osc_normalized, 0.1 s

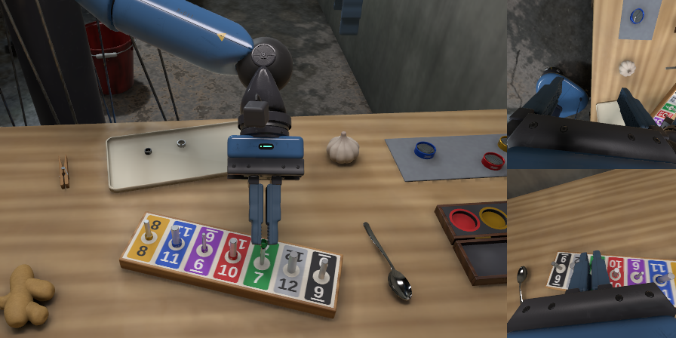R 641 -303 80, 44 -68 -59, -84 -55 0, 9. L 558 90 197, 8 -2 -100, 48 -87 6, 94. Camera 805 -637 546, -35 63 -69, 85 52 4

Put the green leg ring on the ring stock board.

[0.001, 0.000, -0.010, 0.000, 0.000, 0.000, 1.00, 0.000, 0.000, 0.000, 0.000, 0.000, 0.000, -1.00]
